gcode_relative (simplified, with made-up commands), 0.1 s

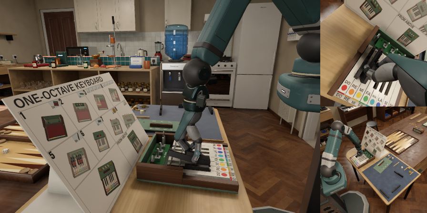R 372 329 50, -58 1 -82, 82 3 -58, 0, tips 47 57 111, 20 43 119, 6 40 64. Base. Camera 293 827 341, 37 -89 -28, -93 -38 -1

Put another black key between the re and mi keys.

G4 P0
